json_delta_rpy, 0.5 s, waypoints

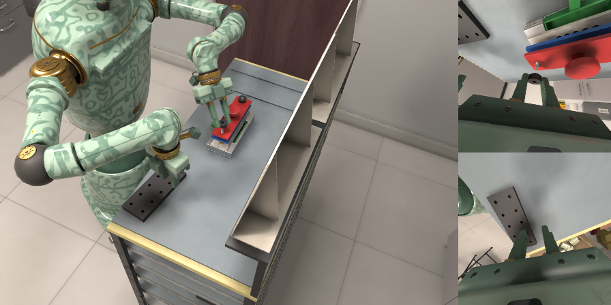R 484 -309 128, 0 0 -100, 97 -26 0, 30. L 525 -65 145, 49 -34 -80, 58 82 0, 27. Base. Camera 845 -808 984, -23 59 -77, 91 41 4

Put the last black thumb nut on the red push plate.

{"right": {"position": {"x": 0.0, "y": 0.1, "z": 0.0}}, "left": {"position": {"x": 0.3, "y": 0.8, "z": -8.7}, "grip": 0.17}}
